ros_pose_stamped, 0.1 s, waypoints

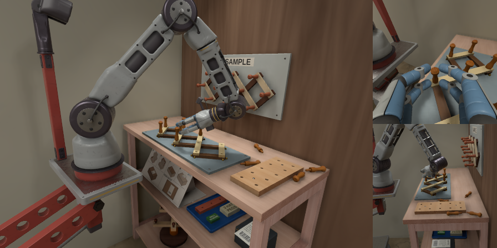R 638 -70 103, -32 83 -45, 93 36 0, 15, tips 19 -15 147, 18 16 147, -18 16 146, -18 -16 147. Base. Camera 18 -700 371, 69 67 -28, 70 -71 2
pose: {position: {x: 0.6381, y: -0.0701, z: 0.1026}, orientation: {x: -0.481, y: -0.703, z: -0.295, w: 0.433}}
gripper: {position: 0.0147}
thumb: {thumb_x: 0.0186, thumb_y: -0.0150, thumb_z: 0.1467}
index: {index_x: 0.0184, index_y: 0.0156, index_z: 0.1467}
middle: {middle_x: -0.0184, middle_y: 0.0161, middle_z: 0.1465}
ring: {ring_x: -0.0184, ring_y: -0.0156, ring_z: 0.1468}
base: {forward: 0.0000, left: 0.0000, turn_left: 0.000}

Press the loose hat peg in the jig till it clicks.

pose: {position: {x: 0.6374, y: -0.0702, z: 0.1095}, orientation: {x: -0.526, y: -0.773, z: -0.203, w: 0.292}}
gripper: {position: 0.0029}
thumb: {thumb_x: 0.0186, thumb_y: -0.0085, thumb_z: 0.1467}
index: {index_x: 0.0184, index_y: 0.0092, index_z: 0.1467}
middle: {middle_x: -0.0184, middle_y: 0.0095, middle_z: 0.1465}
ring: {ring_x: -0.0184, ring_y: -0.0081, ring_z: 0.1468}
base: {forward: -0.0002, left: 0.0000, turn_left: 0.000}
